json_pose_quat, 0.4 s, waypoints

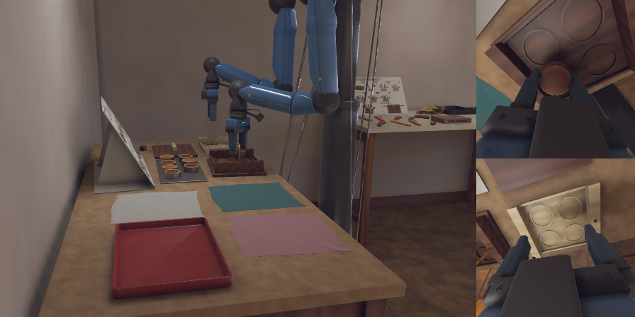R 369 -276 155, 0 0 -100, 0 -100 0, 94. L 303 75 79, 0 0 -100, -68 -73 0, 52. Base. Camera 546 1728 460, -14 -96 -24, -99 14 1
{"right": {"position": [0.369, -0.276, 0.155], "rotation": [0.001, 1.000, 0.000, 0.000], "gripper": 0.094}, "left": {"position": [0.303, 0.075, 0.079], "rotation": [0.000, 0.930, -0.368, 0.000], "gripper": 0.052}, "base": [0.000, 0.000, 0.000]}

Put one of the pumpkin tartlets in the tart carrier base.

{"left": {"position": [0.271, 0.078, 0.072], "rotation": [0.002, 0.929, -0.371, 0.001], "gripper": 0.051}}
